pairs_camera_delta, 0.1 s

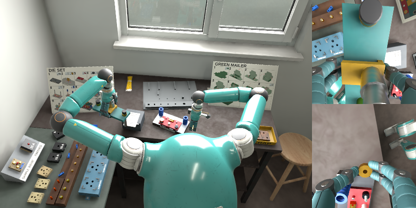R 225 134 1521, -1 72 69, -30 66 -69, 18, tips 0 -17 145, 12 16 146, -12 18 147. L -245 33 1389, 0 72 70, 44 -62 65, 65, tips 0 41 145, 12 -41 146, -12 -41 146. Base. Camera 1979, 1 -72 -69

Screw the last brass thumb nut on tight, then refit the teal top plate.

R: position x=-23 y=-10 z=+0 rotation rx=+0.2 ry=-17.0 rz=-16.5 grip=-15 thumb thumb_x=+0 thumb_y=+16 thumb_z=-7 index index_x=+0 index_y=-9 index_z=-3 middle middle_x=+0 middle_y=-14 middle_z=-5 | L: position x=+1 y=-3 z=-4 rotation rx=+0.1 ry=+0.0 rz=+0.0 grip=-15 thumb thumb_x=+0 thumb_y=-46 thumb_z=-18 index index_x=+0 index_y=+40 index_z=-11 middle middle_x=+0 middle_y=+41 middle_z=-13 | base forward=+0 left=+0 turn_left=+0.0
